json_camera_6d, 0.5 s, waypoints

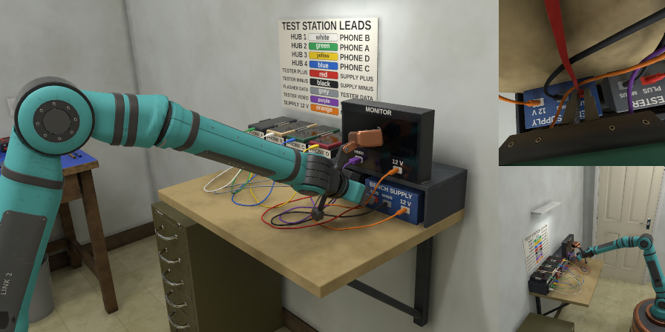R 300 83 1205, 72 29 63, -59 -22 78, 10. Camera 535, -7 -94 -33
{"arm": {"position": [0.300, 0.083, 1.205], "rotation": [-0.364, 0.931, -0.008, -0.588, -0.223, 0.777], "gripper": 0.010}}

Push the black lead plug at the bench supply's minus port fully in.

{"arm": {"position": [0.291, 0.078, 1.197], "rotation": [-0.364, 0.931, -0.009, -0.590, -0.224, 0.776], "gripper": 0.025}}
